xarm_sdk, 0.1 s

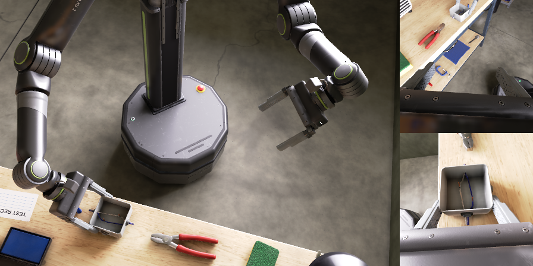R 527 -528 26, 53 49 -69, 68 -73 0, 85. L 599 -73 208, -16 -77 -62, -97 23 -3, 110. Camera 948 -561 1117, -40 30 -87, 51 86 7
right.set_servo_cartesian([527.3, -527.8, 25.9, 180.0, -46.2, 43.0])
right.set_gripper_position(654)
left.set_servo_cartesian([598.8, -73.2, 208.0, -176.8, -51.5, -106.1])
left.set_gripper_position(850)

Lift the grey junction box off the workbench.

right.set_servo_cartesian([527.5, -528.0, 25.4, 180.0, -46.3, 43.0])
right.set_gripper_position(577)
left.set_servo_cartesian([598.9, -73.2, 207.9, -176.7, -51.6, -106.2])
